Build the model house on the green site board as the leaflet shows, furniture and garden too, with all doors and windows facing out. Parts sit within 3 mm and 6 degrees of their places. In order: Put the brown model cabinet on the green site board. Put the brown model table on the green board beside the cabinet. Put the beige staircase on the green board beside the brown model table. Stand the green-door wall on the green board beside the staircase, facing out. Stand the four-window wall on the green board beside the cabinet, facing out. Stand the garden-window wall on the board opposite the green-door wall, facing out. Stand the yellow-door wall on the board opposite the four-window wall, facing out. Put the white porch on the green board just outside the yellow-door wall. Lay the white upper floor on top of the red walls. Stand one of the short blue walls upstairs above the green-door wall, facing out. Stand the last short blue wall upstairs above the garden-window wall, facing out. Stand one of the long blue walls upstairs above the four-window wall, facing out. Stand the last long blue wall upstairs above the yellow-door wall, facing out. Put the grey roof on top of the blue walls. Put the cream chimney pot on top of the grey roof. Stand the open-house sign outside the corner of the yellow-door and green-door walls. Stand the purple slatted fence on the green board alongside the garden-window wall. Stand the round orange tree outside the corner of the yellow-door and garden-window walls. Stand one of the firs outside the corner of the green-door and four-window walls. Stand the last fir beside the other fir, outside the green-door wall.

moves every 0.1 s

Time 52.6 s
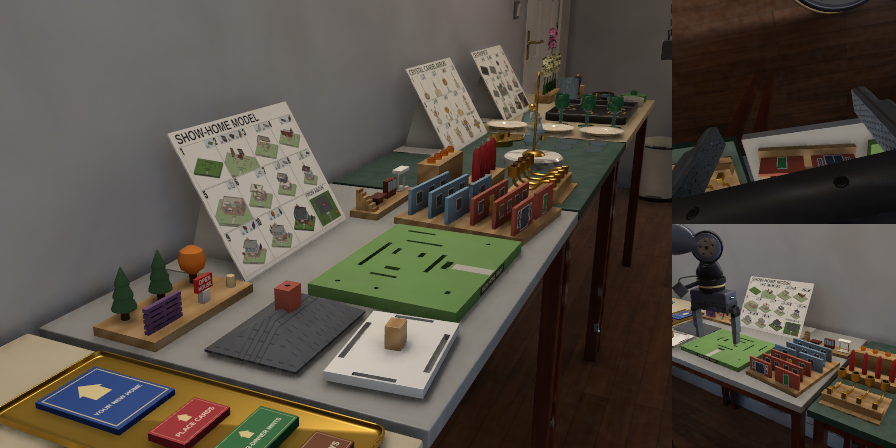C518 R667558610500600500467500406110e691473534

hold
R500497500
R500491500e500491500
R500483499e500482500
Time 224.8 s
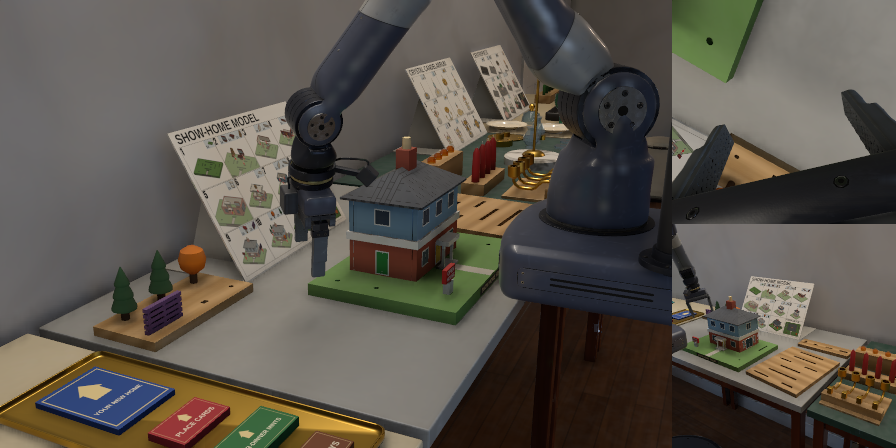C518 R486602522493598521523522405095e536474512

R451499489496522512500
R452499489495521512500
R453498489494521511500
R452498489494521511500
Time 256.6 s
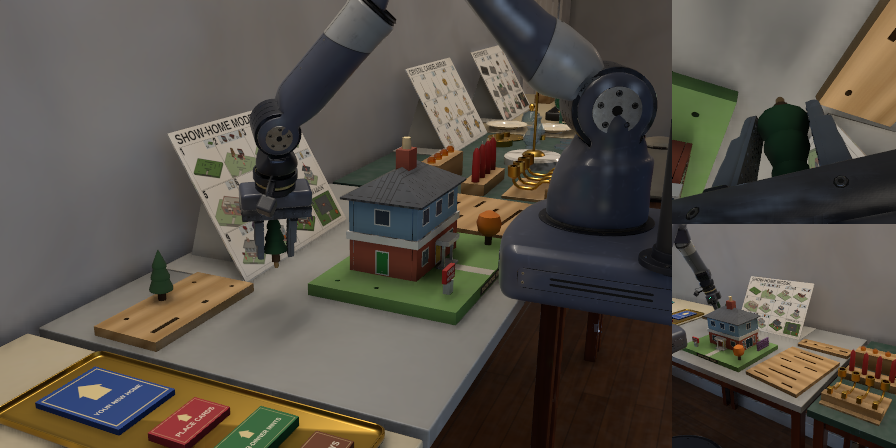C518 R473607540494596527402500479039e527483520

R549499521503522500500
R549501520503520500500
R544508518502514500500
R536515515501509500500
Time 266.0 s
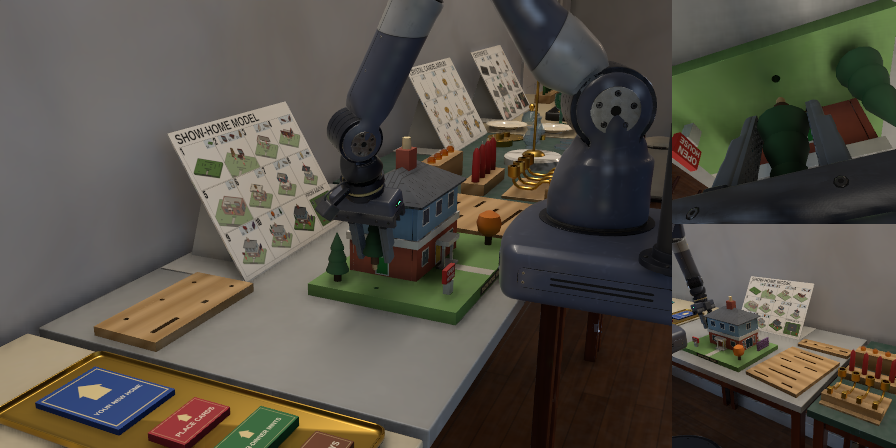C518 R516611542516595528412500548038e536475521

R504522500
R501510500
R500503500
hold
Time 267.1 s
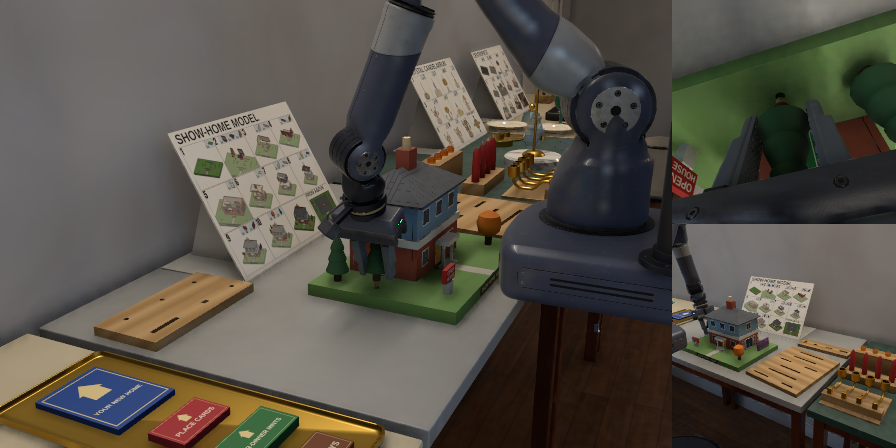C518 R516617542515595529412500548038e530480522

R501504501
R501505500
R500505500
R501506501
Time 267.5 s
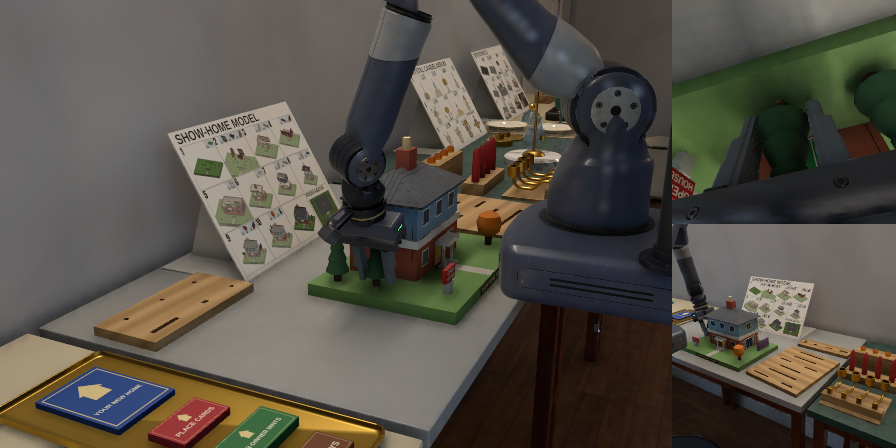C518 R516619542515595529412499548038e529482522

R501505500
R501502500
hold
hold
R501500501500500500515
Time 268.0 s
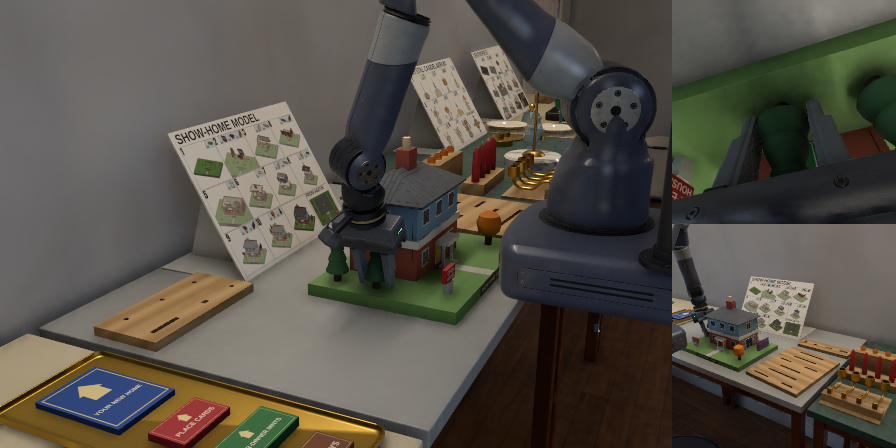C518 R516620542515595529412499548038e528483523

R501500501500500500512
hold
R501499500
R501496500
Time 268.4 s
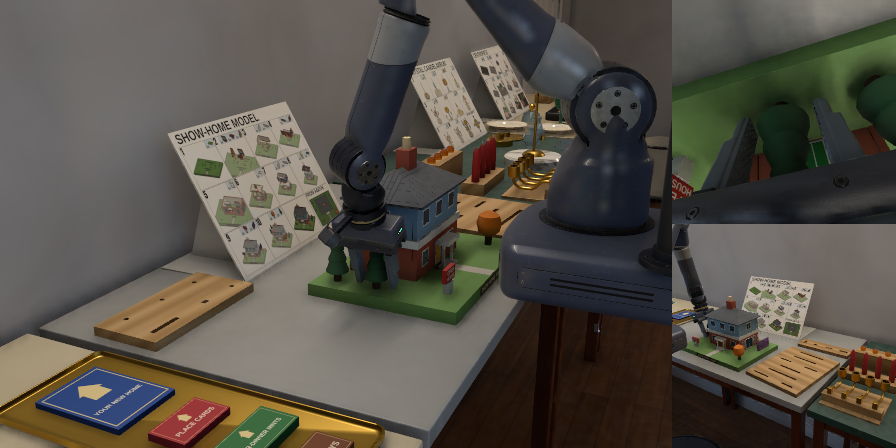C518 R516620542515595529412499548050e528483523

R501488500
R500476500
R500458500
R501445499499500501514
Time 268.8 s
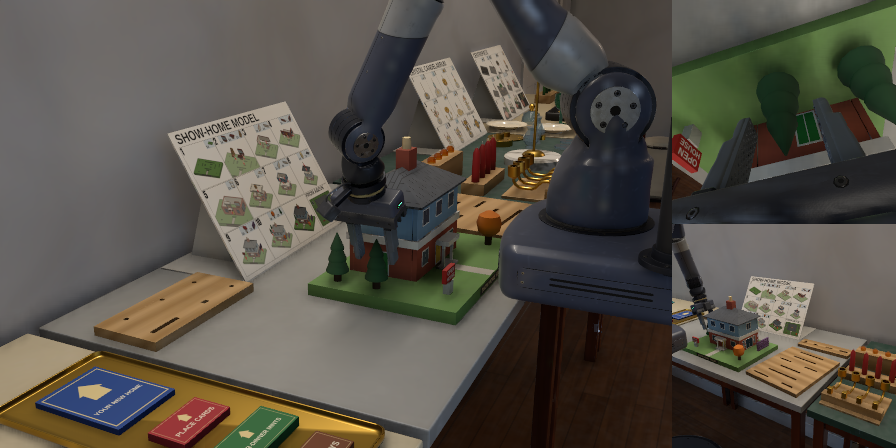C518 R516607542515595528412499548050e536475521

R500440496496500502500
R498441492493500503526
R496442488489500505500
R494442485486500507500
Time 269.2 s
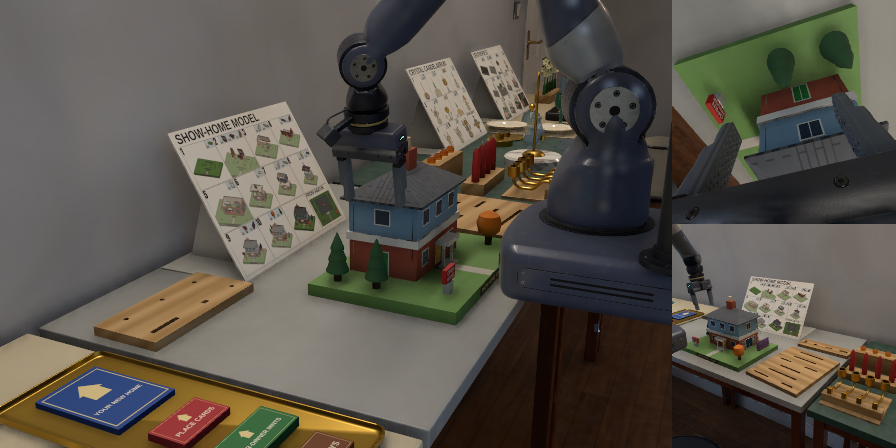C518 R515581537508598516412499548080e559459519

R494444485485500507500
R495450488487501506500
R497463493492501504500
R498476497
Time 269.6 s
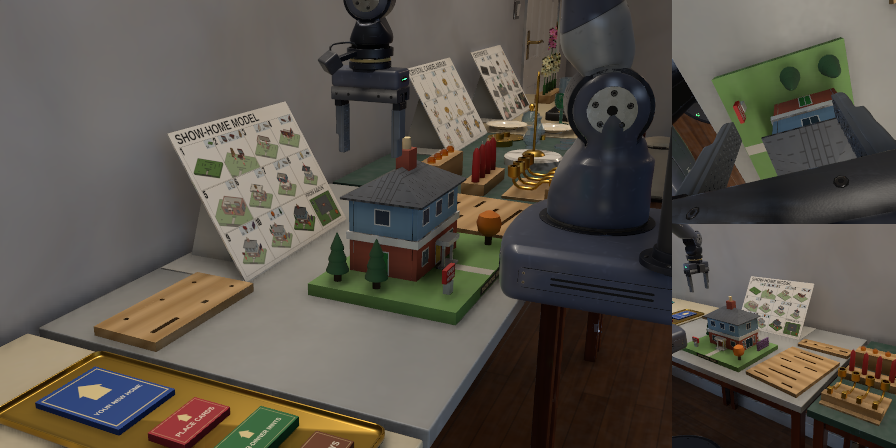C518 R513562533500600501412499548080e578453518

R499489499
hold
hold
hold
hold
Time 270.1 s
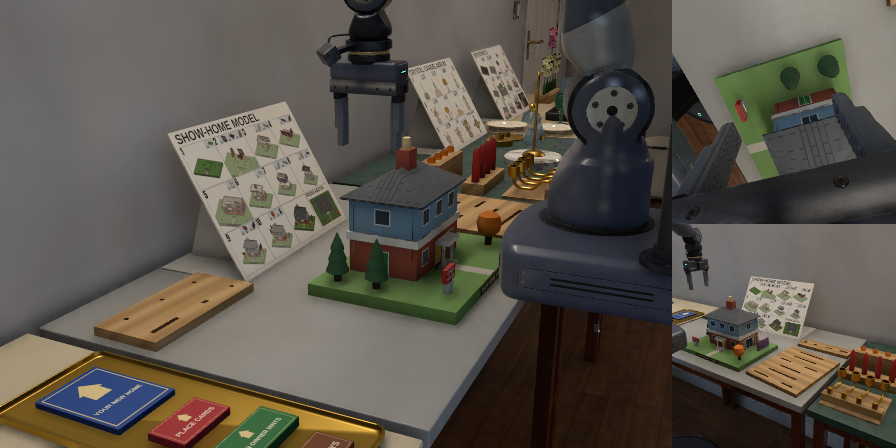C518 R512560532500600501412500548080e580453517

hold
R500501501
hold
hold
hold
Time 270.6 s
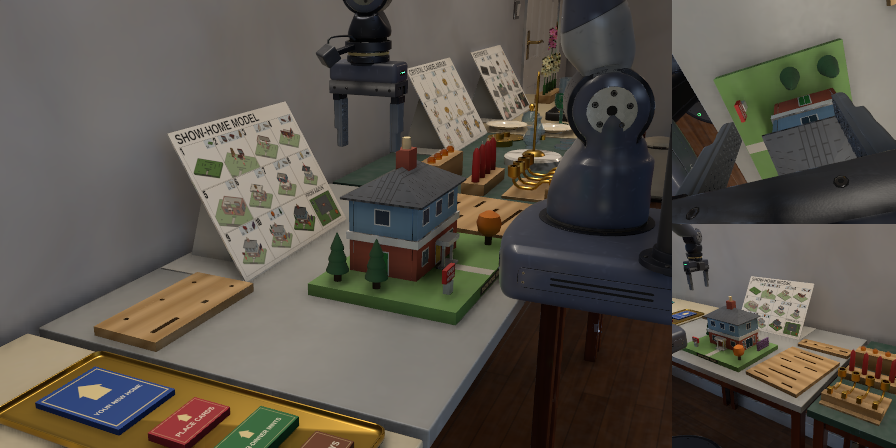C518 R512560533500600501412500548080e579453517

hold
hold
hold
hold
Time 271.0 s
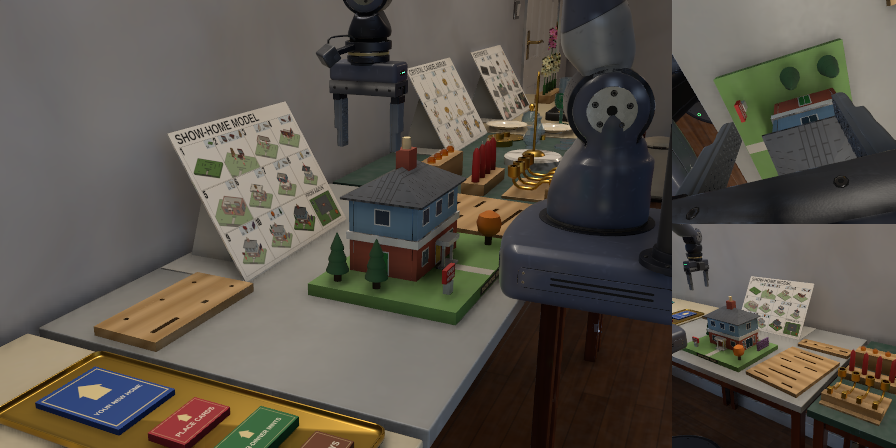C518 R512560533500600501412500548080e579453517

hold
hold
hold
hold
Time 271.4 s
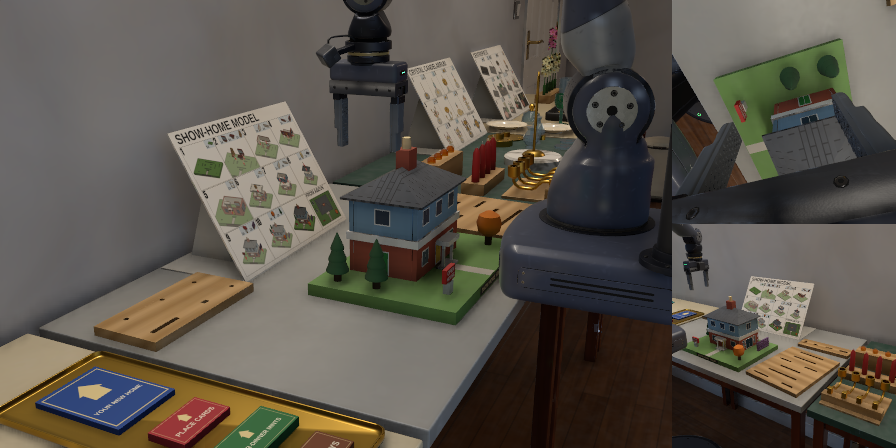C518 R512560533500600501412500548080e579453517

done
